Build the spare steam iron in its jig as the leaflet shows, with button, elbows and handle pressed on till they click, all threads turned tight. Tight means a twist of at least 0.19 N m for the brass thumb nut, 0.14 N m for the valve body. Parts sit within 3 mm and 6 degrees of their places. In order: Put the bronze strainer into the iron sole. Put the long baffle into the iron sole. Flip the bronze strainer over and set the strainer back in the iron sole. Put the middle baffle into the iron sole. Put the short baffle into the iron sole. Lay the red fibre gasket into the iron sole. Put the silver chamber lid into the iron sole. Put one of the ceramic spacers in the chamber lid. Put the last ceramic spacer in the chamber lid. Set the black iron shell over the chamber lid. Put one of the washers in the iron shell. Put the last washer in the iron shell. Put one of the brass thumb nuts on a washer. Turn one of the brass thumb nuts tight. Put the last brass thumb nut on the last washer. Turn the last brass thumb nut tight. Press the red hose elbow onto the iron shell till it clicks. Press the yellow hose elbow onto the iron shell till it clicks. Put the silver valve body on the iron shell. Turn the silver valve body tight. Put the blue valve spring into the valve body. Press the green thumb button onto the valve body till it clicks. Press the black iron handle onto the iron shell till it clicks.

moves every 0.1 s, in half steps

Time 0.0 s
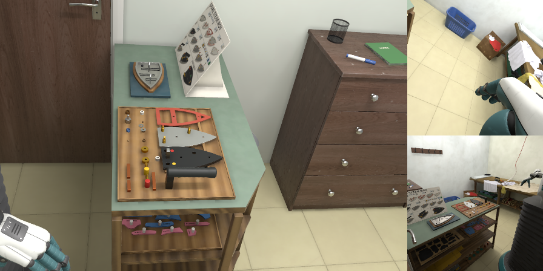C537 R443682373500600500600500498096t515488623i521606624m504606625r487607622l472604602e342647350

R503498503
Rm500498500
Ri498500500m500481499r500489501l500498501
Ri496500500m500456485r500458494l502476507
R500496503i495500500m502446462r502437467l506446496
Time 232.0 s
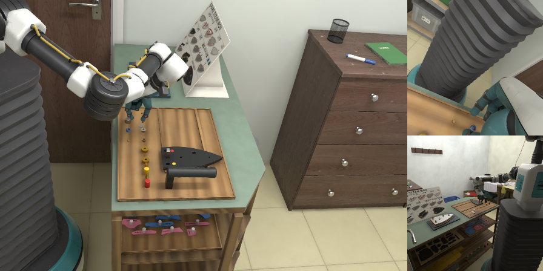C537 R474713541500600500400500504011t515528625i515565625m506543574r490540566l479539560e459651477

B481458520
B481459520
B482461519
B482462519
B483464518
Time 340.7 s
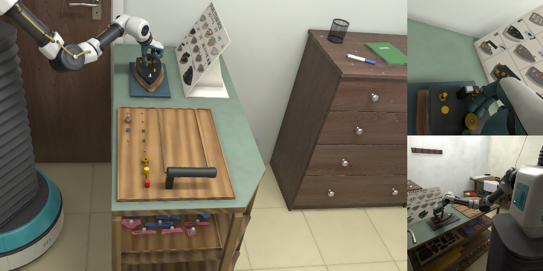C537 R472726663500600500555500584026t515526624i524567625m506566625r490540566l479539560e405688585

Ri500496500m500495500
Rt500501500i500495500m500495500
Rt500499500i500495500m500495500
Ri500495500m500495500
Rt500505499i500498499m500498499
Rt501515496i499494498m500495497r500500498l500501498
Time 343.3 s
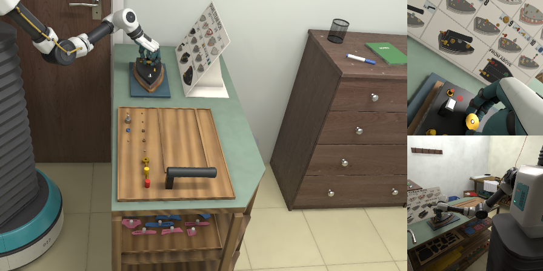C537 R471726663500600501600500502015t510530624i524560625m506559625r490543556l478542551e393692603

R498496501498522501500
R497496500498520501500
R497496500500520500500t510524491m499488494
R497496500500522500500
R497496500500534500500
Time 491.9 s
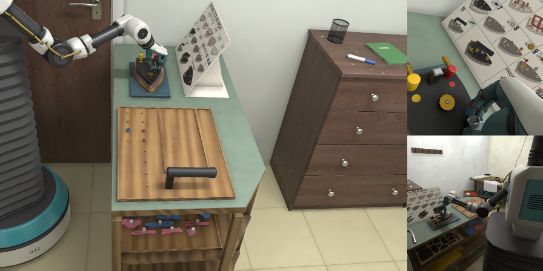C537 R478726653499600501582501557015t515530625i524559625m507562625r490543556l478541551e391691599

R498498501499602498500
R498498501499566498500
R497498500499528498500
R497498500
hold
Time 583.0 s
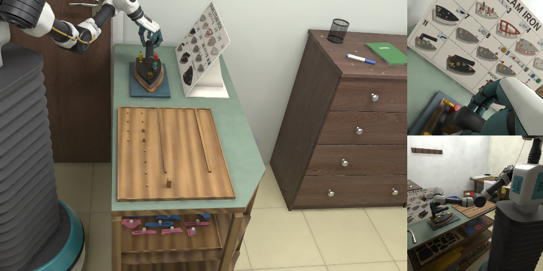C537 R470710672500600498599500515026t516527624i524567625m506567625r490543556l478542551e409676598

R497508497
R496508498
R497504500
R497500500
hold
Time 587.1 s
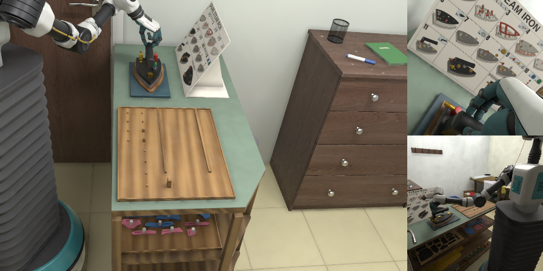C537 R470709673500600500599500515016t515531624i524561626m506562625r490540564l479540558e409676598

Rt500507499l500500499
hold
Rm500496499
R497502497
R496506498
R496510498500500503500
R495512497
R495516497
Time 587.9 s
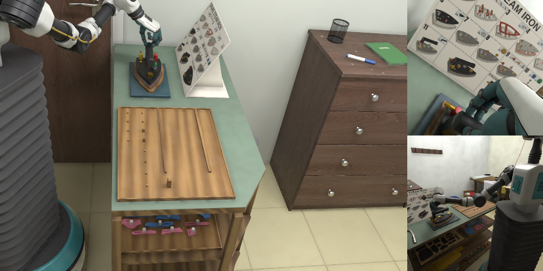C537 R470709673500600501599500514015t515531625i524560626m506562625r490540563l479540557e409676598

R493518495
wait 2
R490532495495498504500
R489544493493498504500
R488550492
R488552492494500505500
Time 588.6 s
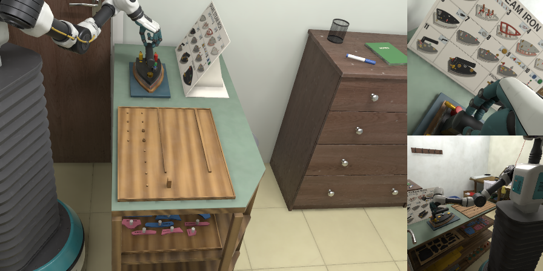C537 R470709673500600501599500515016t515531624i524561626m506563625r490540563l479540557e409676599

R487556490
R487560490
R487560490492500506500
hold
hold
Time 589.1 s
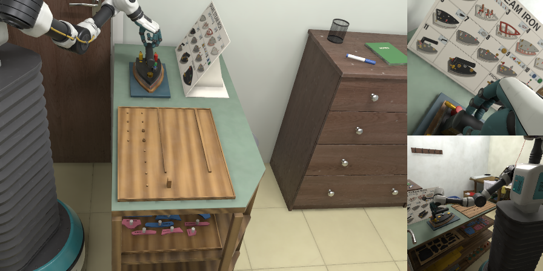C537 R470710673501600501599499515017t515532624i525562626m506564625r490540563l479540557e409676598

R485572489489500509500
R483580486486500512500
R484576487
R502502506500500500500
hold
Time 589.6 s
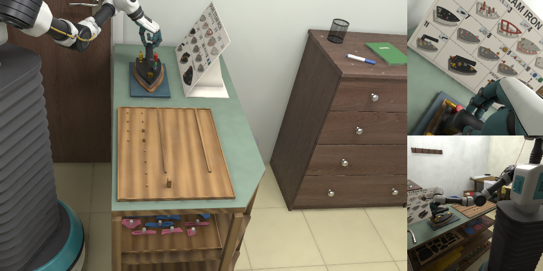C537 R470710673499600500599501514018t515532624i525564626m506565626r490540563l479540557e410674599

hold
Rt503509497i499498499m500498499r500501499
hold
R497500500t502505499m500499500
R499482498t500500501i500499500m500499500r500499501
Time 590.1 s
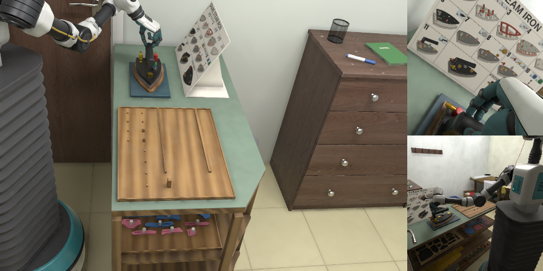C537 R470709673500600501599500514016t514530624i524561625m506562625r490541563l479540557e409675599

R494460490t499497501i500501500m500501500
R484434469t499495500i501504500m500504500
R469426442t500487500i500515500m500513500r500500501l500500501
R457430419t501481500i500523500m500521500r500500502
R452438407t502485500l500500502
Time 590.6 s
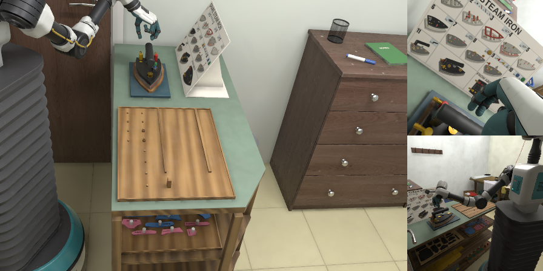C537 R466696664500600501599500514042t513518625i524575625m506574625r490540564l478540558e406681595

R452444404m500510500
R457448410
R466460429r500500501
R477472454
R486486478
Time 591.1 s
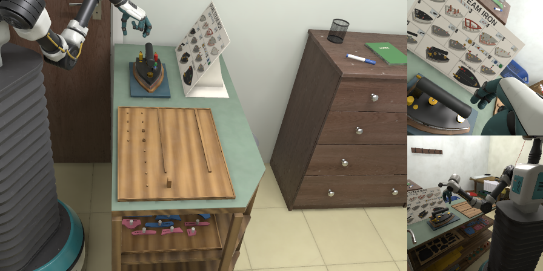C537 R457686645500600501599500514061t515509625i524585625m506584625r490540566l478540559e399688589

hold
hold
hold
hold
hold
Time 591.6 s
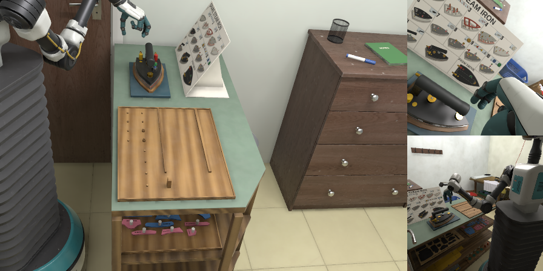C537 R456685644500600500599500514061t515509625i524585625m506584625r490540566l478540559e399688589

hold
hold
hold
hold
hold
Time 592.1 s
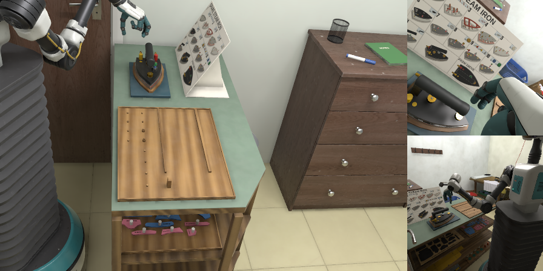C537 R456685644500600500599500514061t515509625i524585625m506584625r490540566l478540559e399688589

done
